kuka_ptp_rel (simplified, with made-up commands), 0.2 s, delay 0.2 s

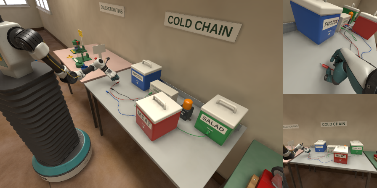R joints 20 7 69 -35 -78 112, 517 -407 50, 37 -8 -93, -20 -98 1, 14, tips 17 26 106, 17 68 108, 6 44 74, -10 40 66, -22 40 59. Torso joints 447. Base. Camera -530 -1042 771, 76 26 -60, 35 -94 4

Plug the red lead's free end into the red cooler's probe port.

PTP_REL {A1 -0.03, A2 0.27, A3 -0.90, A4 0.30, A5 1.47, A6 -0.32}
GRIP(14.5)
